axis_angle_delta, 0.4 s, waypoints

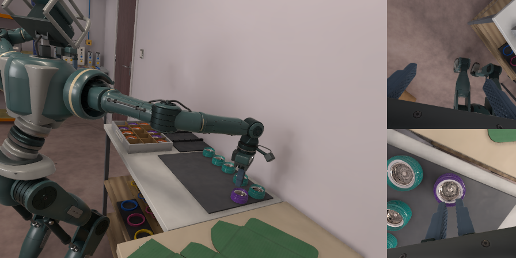R 228 -763 74, -1 0 -100, -100 -1 1, 15. L 358 302 301, 0 0 -100, 0 -100 0, 110. Base. Camera -597 -900 499, 88 37 -30, 43 -89 15

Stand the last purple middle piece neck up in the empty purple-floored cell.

right position: 0.1 -0.9 -1.4; rotation: -0.97 -0.09 -0.21 0.1
left position: 0.0 0.0 0.0
base: 0.0 0.0 0.0
